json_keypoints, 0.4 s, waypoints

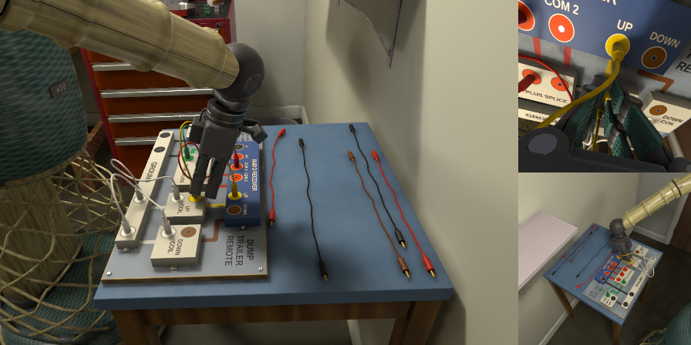R 603 -163 65, -32 -8 -94, 24 -97 0, 10. Camera 850 -690 493, -21 79 -58, 97 23 -3
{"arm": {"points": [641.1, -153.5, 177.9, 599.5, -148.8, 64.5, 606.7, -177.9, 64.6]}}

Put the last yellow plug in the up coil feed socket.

{"arm": {"points": [640.6, -153.6, 165.5, 600.5, -153.0, 52.0, 605.2, -172.4, 51.9]}}
